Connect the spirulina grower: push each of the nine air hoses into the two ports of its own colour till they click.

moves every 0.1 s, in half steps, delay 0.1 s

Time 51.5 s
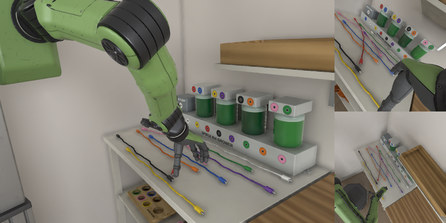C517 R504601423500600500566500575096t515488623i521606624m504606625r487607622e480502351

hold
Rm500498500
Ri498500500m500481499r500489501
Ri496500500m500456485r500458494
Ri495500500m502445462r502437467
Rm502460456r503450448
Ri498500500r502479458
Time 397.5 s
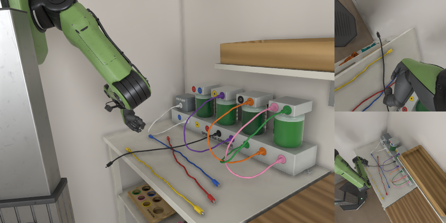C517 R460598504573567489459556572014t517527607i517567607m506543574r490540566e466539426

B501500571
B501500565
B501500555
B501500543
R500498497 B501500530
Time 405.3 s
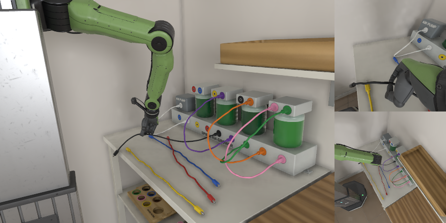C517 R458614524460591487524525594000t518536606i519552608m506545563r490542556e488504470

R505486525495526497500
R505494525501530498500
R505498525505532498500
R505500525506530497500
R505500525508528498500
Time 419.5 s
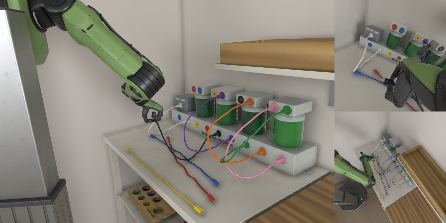C517 R473597520492598516590500543001t518535605i519557607m507545563r489543556e476534433

R556488423486538484500
R557486425486540482500
R559484428489540478500
R561482430491540477500
R564480434492542473500
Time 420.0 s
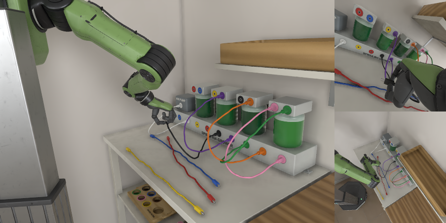C517 R489593500512599505599488510001t518535605i519557608m507545563r489543556e484522431

R569476443494542471500
R574472452496540469500
R578468463499538465500
R580464477501536466500
R584462490503534466500t502521487i505478484m500501499
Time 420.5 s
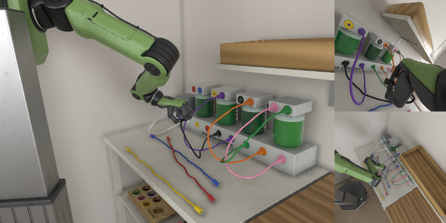C517 R509586486538592493589461475001t518535605i519557608m507545563r489543556e488518433

R587462500505534468500i505478483
R589466511508534471500t502518489i504481486
R588470519512536475500t502517490i504482487
R589476527515536482500t502519488i504480485
R590482533518536488500t503522486i505478483
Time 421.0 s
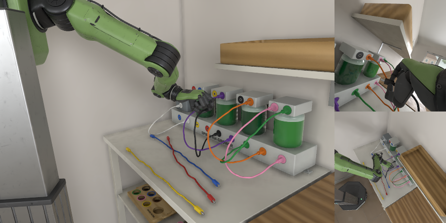C517 R533578488557581483563444446001t518535605i519557608m507546562r489543556e489520442

R589486541523536493500t503523485i505477482
R585486544526534500500
R573490543523522505500
R561494537519512509500
R545496527513502508500
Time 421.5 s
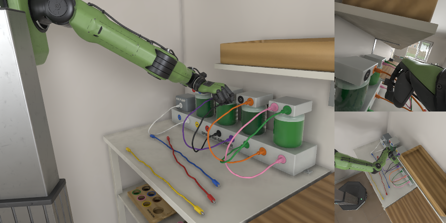C517 R555575499553584484544457421001t518535605i519557608m507546562r489543556e487525461

R530498518509498505500
R515498510
R505498505t502519488i504480485
Rt501515492i503483489m500500499r500501499
Rt501511495i503487492
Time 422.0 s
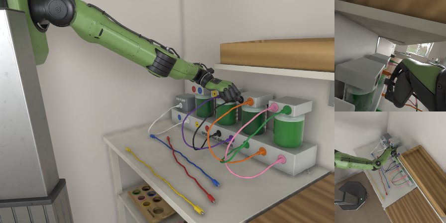C517 R561574502549586488545463418001t518535605i519557608m507546562r489543556e487524468

Rt501509496i502488493
R502502500500498502500m500500501
R506506503499496504500
R507506505
R505504505501500504500
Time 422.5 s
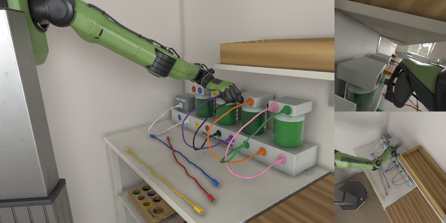C517 R561575502548587489547464419002t518534606i518557608m507546562r489544555e487524468

R506500503t501510495r500499501
R506500503502500502500
R506498503
R505498505502500500500
hold
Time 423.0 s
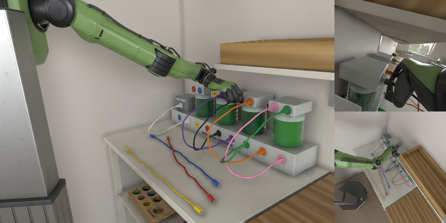C517 R563575503546588490547466419002t518534605i518557608m507546562r489543556e486524470

R504500503t501512494i503487491
Rt501515493i503484489
R504500503500500500500t502517491i504482487
Rt503520488i505480484
R507502507504500503500t504523486i505477482
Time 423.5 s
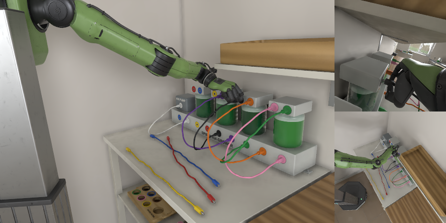C517 R563575503546588491547467418002t517535605i519557608m507546562r489543556e486524471

R514502514506500503500
R518502519507498505500
R517502521507498505500
R519502521507498505500t504523486i505478484
R523504523508498503500
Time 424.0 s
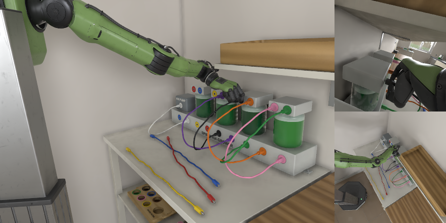C517 R565575505543590495548472417001t516535605i518557607m507546562r489543556e486523474

R517504521506498503500
hold
hold
R505502507496498499500
R500500498490498497500
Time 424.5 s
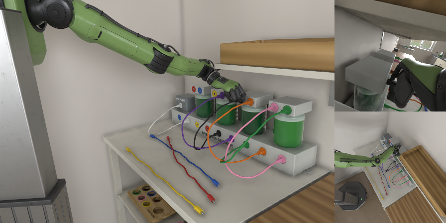C517 R566575506543590497548475416000t513536604i518558607m507546562r489543556e486522476

R497500493490498497500
R493500493492498497500
R493498495
R495500495
R499500496
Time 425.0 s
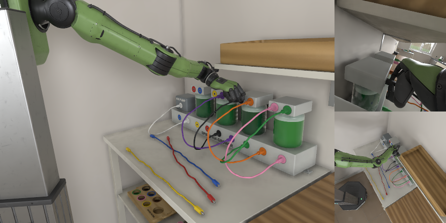C517 R566575505545589493548469418001t516536605i519558608m507546562r489543556e486523473

R500500498t504518490i504482488
R500500498502502500500t501506497i501493497
R500500498t500499500i500501500
R500500498500500500500t500498500i500502500
Rt501497501i500503500
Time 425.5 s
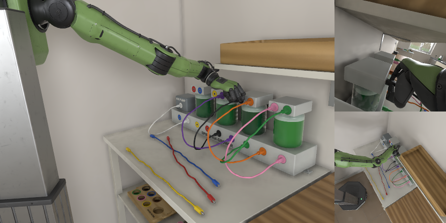C517 R566575505545589493548470417003t515534605i518559608m507546562r489543556e486523473

Rt501495501i500503499
R500500500t501492500i499507499m500499505r500498504
Rt501492500i499506500m500499506r500499505
Rt501497500m500500506r500500506
Rt501501501m500500506r501499506
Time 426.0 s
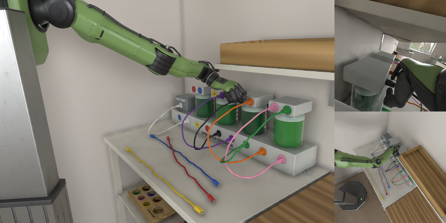C517 R566575505545589493548470418015t516525606i517567608m507544567r489542560e486523473

R498498502t501501501m500499506
R494492501498500500500r500499503
R488482502496502499500
R480476499494504499500r500500501
R472476496490504499500
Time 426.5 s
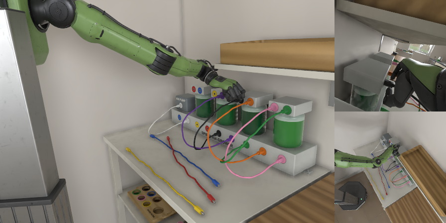C517 R565574505545589492547468418014t517526607i517567608m507544574r490541565e487523473

R460486486486504500500
R447498476482506501500
R441506473479504503500
R443506476481498503500
R457500490488494500500
